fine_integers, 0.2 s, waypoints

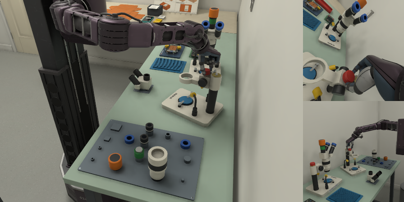R 588 -65 204, 15 -5 -99, 52 85 3, 15, tips 13 19 104, 12 58 105, 5 36 56, -8 35 50, -18 34 46. Base. Camera 619 -914 651, -23 78 -59, 96 29 0
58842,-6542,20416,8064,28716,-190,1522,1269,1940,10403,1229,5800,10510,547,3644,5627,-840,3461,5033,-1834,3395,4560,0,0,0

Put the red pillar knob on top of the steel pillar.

58894,-6700,20032,8276,29423,60,42,1189,2352,10394,1279,5392,10427,542,3648,5622,-846,3536,5028,-1810,3396,4570,-13,2,2
